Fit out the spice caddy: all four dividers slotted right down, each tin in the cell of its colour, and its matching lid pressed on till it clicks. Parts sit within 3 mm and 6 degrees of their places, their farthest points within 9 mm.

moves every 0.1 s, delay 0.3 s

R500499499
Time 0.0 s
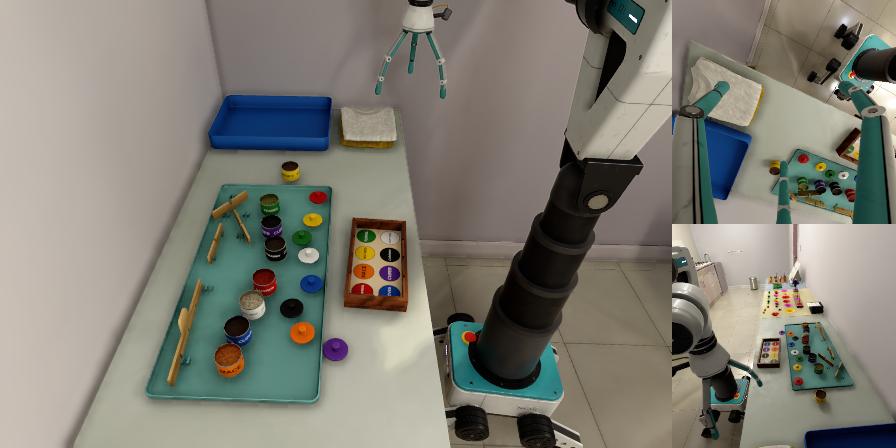C542 R548628531500600500488500401175t500404700i583548700m417548700e627531563

hold
R500499499
R498498500e503503501
R496498502500499501500e503507501
R494498504499498501500e504512502
R492499506499497501500e502514502
R490499507498497501500e502520503
R487499506498496501500e498524503
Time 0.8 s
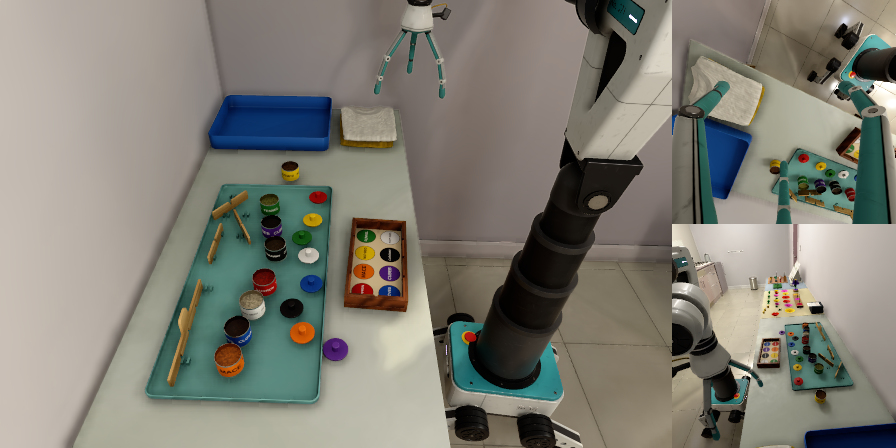C542 R547628531499600500489500401175t500404700i583548700m417548700e628532563

R484498506498495501500e495524503
R482498504498493501500e491525503
R479497503499492501500e487526502
R477496501499491501500
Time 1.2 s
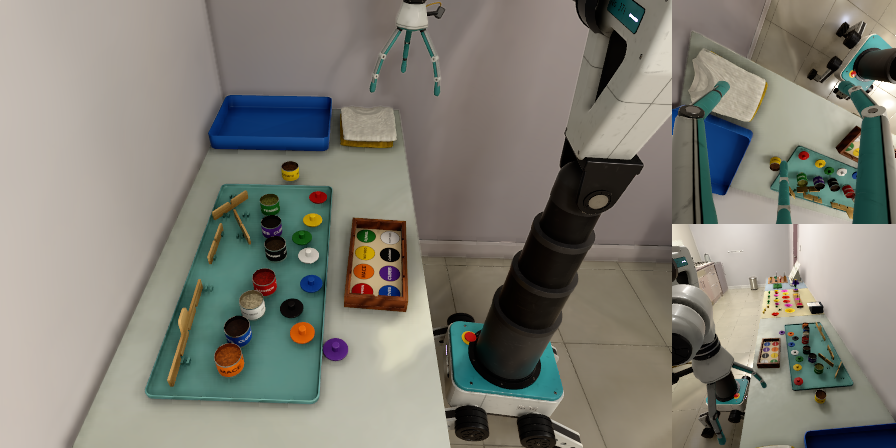C542 R544628534498600497492497400175t500404700i583548700m417548700e628539564

R475494500499490501500
R473492498499489501500e476525501
R472490497500488501500e472518500
R471487496501487500500e469512499
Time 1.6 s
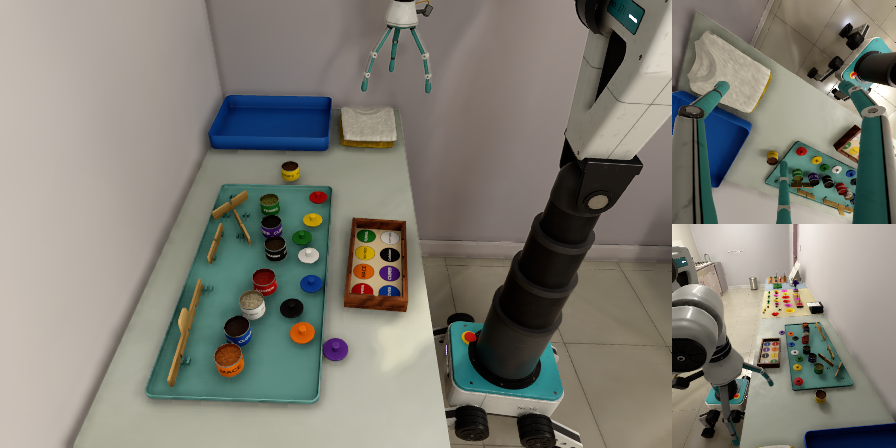C542 R537627535498600495501495400175t500404700i583548700m417548700e624548565

R471485495502487500500e470507499
R473483495502488500500e468504497
R475482495503489500500e471501497
R477481496503489500500e474499497
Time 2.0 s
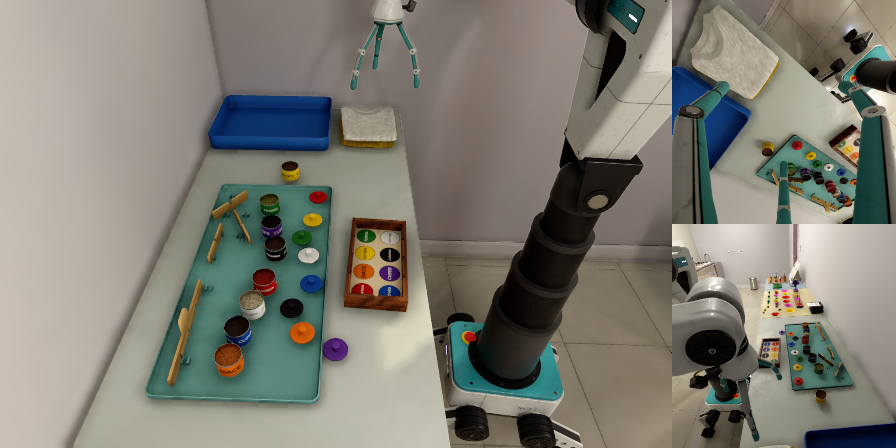C542 R528625535499600494515495401175t500404700i583548700m417548700e615555564

R480482496503490500500e477497497
R483484497503492500500e480496497
R487486497503494500500e483496497
R491489498e489497498
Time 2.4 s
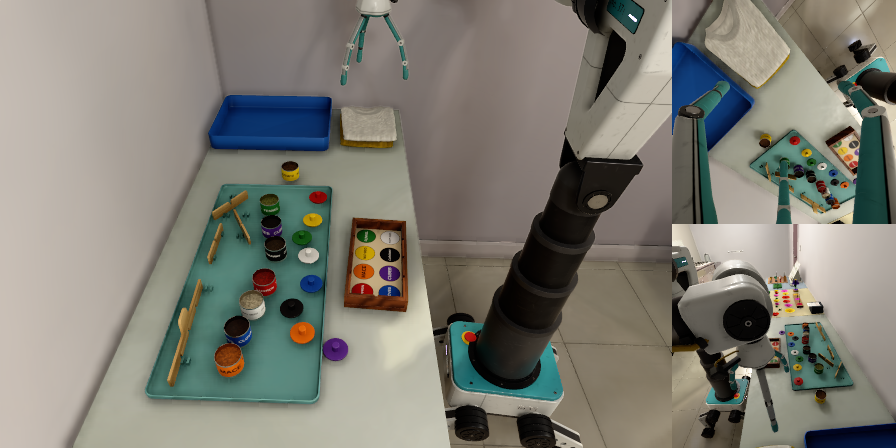C542 R519620534499600497527497404175t500404700i583548700m417548700e605556563

R495492498502497500500e494498499
hold
hold
R501498499500500500500
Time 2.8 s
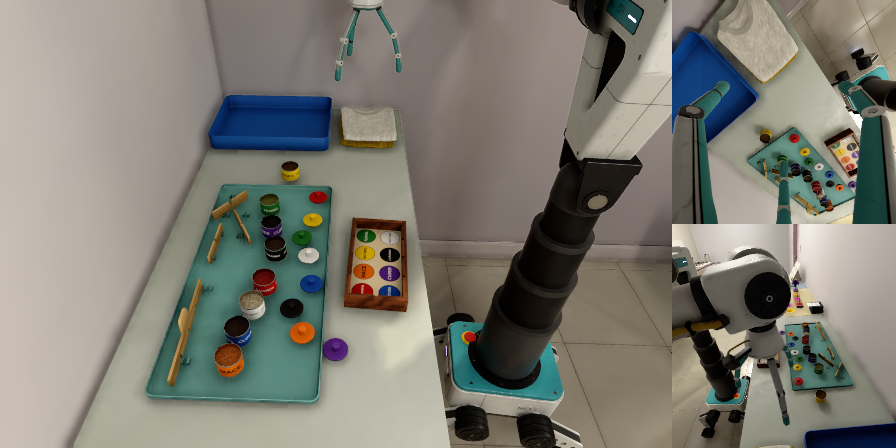C542 R515616533500600499533499406175t500404700i583548700m417548700e599555562

hold
hold
hold
hold
R502498498
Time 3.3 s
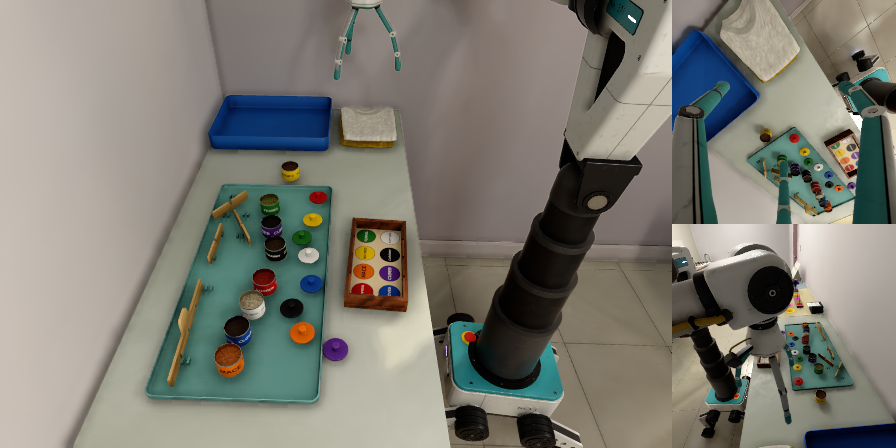C542 R515615533500600500534500406175t500404700i583548700m417548700e598555562

R502498497
hold
hold
R501498498
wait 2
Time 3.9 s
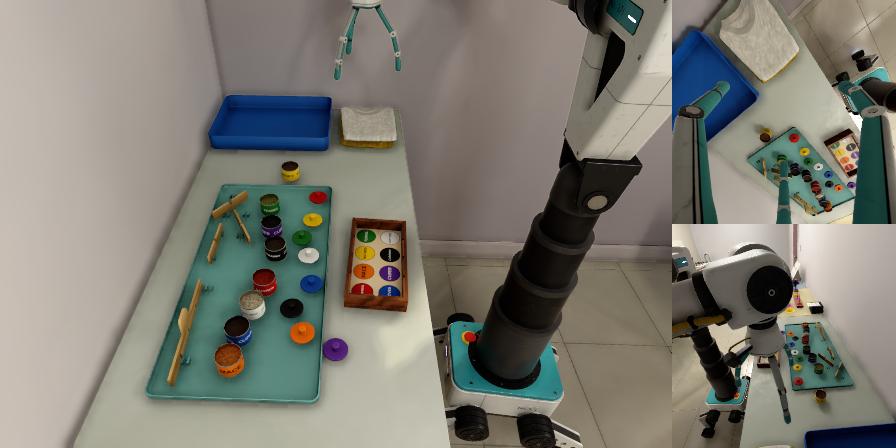C542 R515615533500600500534500406175t500404700i583548700m417548700e598555562

R494496499500498500500t500503500i497499500m503499500
R486493500500496500500t500509500i492496500m508496500
R475489501500493500500t500512500i490494500m510494500
R465486501500491500500t500511500i491494500m509494500
R454482502501488500500t500511500i491494500m509494500
R446479502501486500500t500511500i491495500m509495500
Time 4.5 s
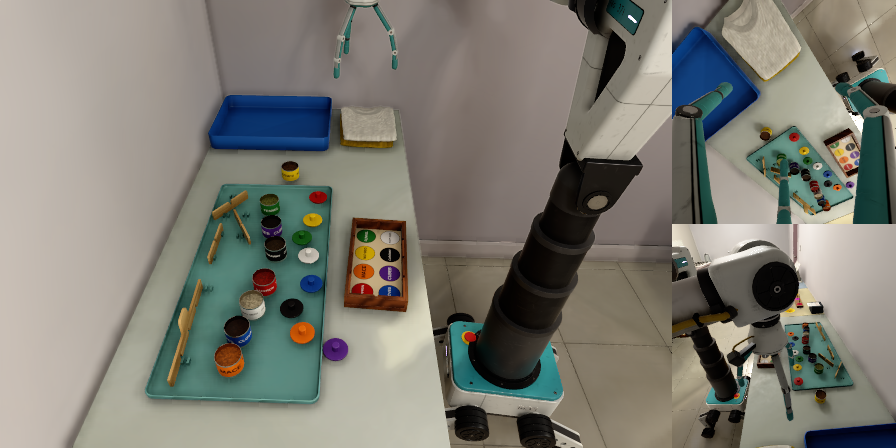C542 R512614533500600500537500407166t500411700i577545700m423545700e596555562

R439476503501485500500t500511500i490495500m509495500
R435475503501484500500t500511500i490495500m510495500
R434474504501483501500t500511500i490494500m510495500
R435474503501483501500t500511500i491494500m510494500
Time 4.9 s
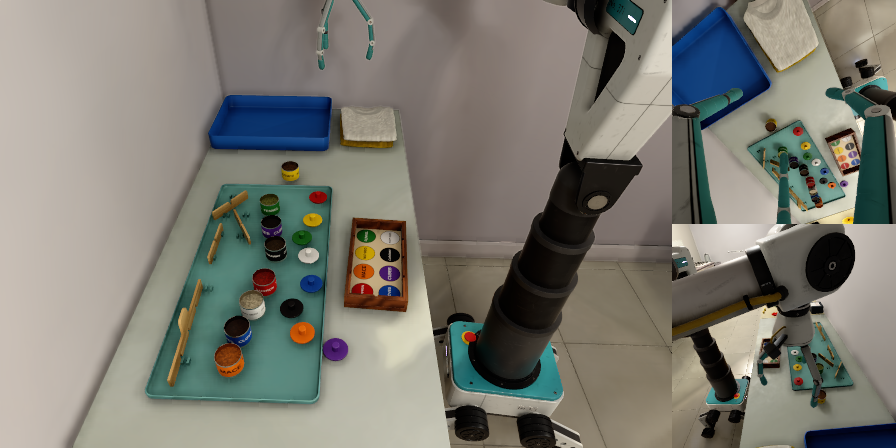C542 R497609534501600500549499413137t500426700i565538700m435538700e583555558

R442476503501485501500t500511500i490494500m510494500
R450479502501487501500t500511500i490494500m510494500
R461483502501489501500t500511500i490494500m510494500
R472487501501492501500t500512500i490494500m510494500
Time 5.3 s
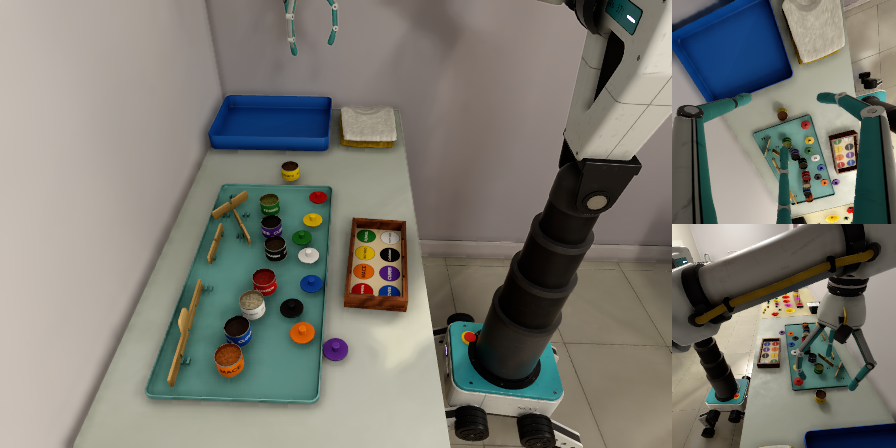C542 R476601536501600499564499423109t500440700i553530700m447531700e564551547

R484492500t500512500i490494500m510494500
Rt500512500i489494500m510494500
Rt500512500i489494500m510494500
Rt500512500i489494500m511494500
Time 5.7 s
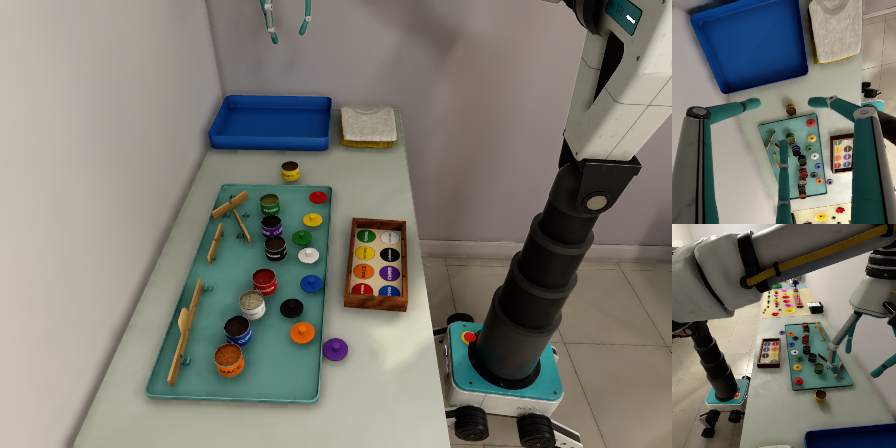C542 R463596536501600500572499431079t500455700i540523700m460523700e551545536

Rt500513500i489494500m511494500
Rt500506500i489494500m511494500
Rt500506500i495497500m505497500 B500502500
Rt500504500i496498500m504497500 B498510503
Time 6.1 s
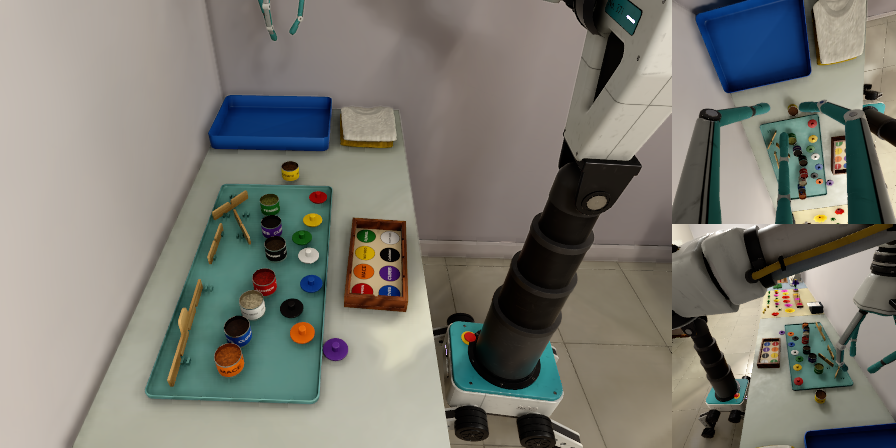C542 R462596537500600500573500432048t500471700i527515700m473516700e549544534

Rt500508498i493496498m507496498 B496523506
Rt500501500i499499500m502499500 B493537510
Rt500499500 B491549513
B490557515
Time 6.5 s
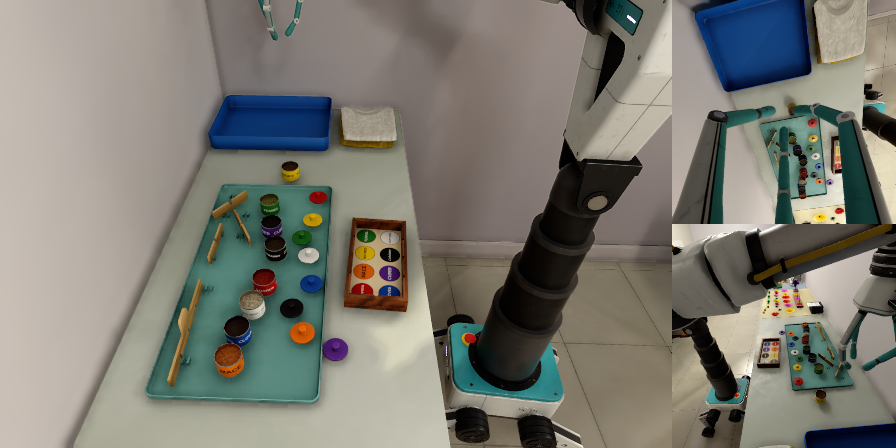C542 R461597535500600500573499432030t500479700i519511700m481511700e549544533

R501496493i501501500 B489560516
B489558516
B490553515
B492544513
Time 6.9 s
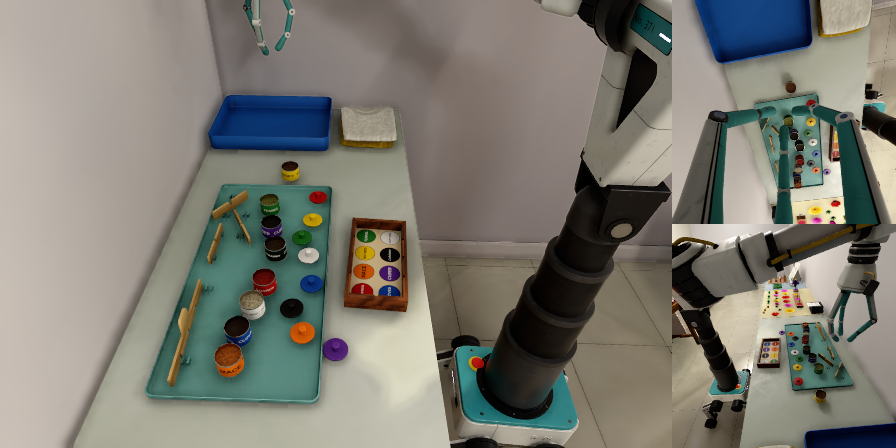C542 R458596505500600500576500435028t500480699i518510700m483510700e545544510

B493533510
B496520507
hold
hold
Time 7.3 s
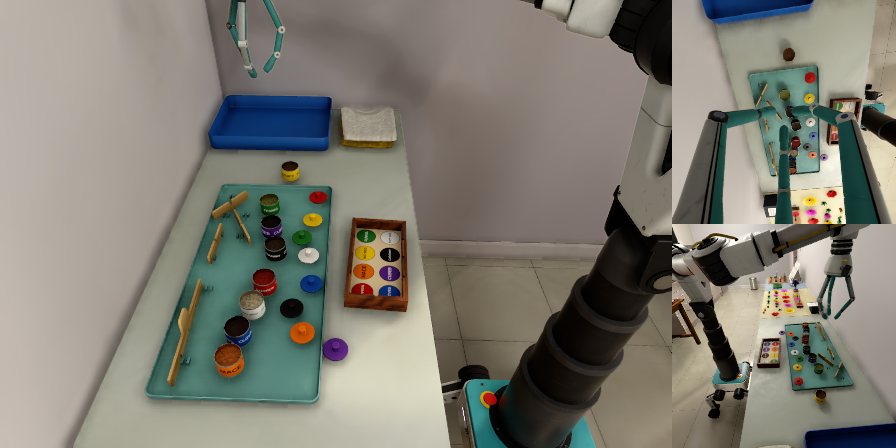C542 R456595474500600501579500438028t500480699i518510700m482510700e543544483

hold
hold
hold
hold
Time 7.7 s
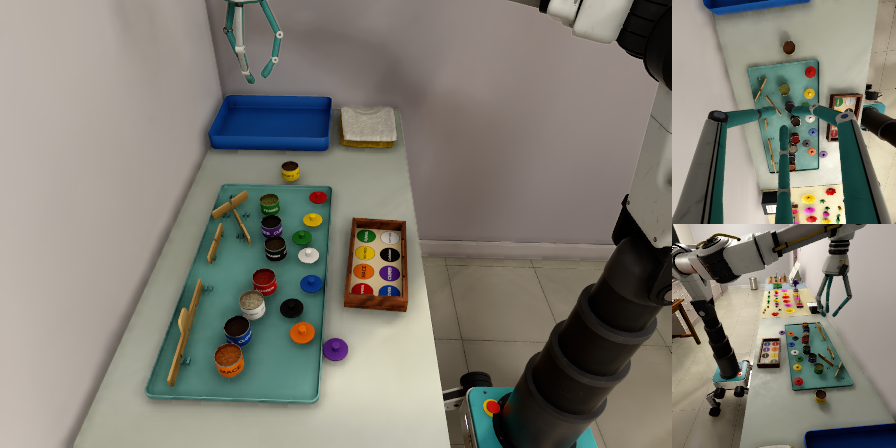C542 R456596471500600501579500439028t500480699i518510700m482510700e543544478

hold
hold
hold
hold
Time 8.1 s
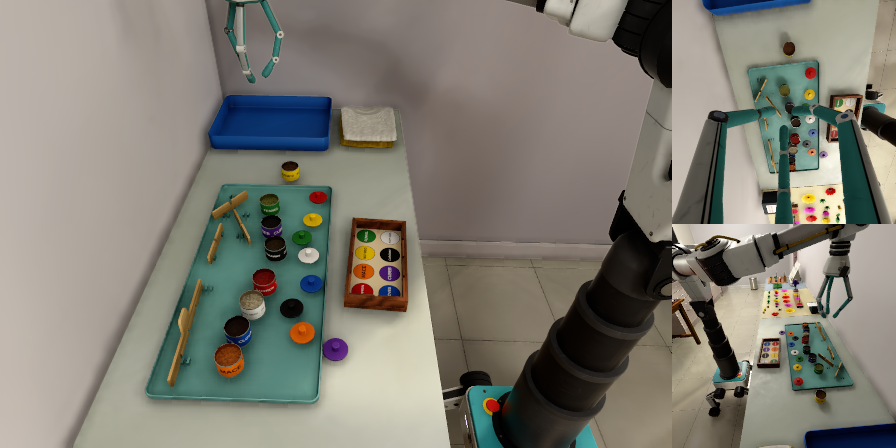C542 R456596472500600500579500439028t500480699i518510700m482510700e543544478

B500500500
R502500499
R502504498e499506498
R502509497e498511499
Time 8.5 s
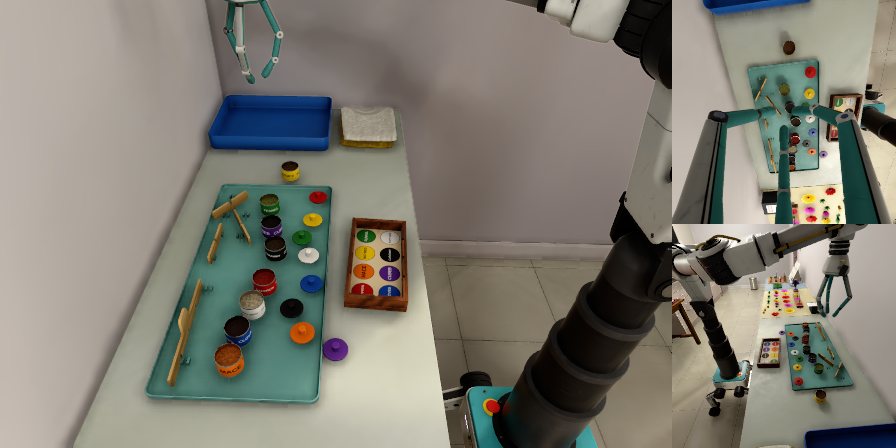C542 R456596471500600500579500439028t500480699i518510700m482510700e543544477

R501516498e498517499
R501521499e498522500
R501526499e497527501
R501532499e497532502
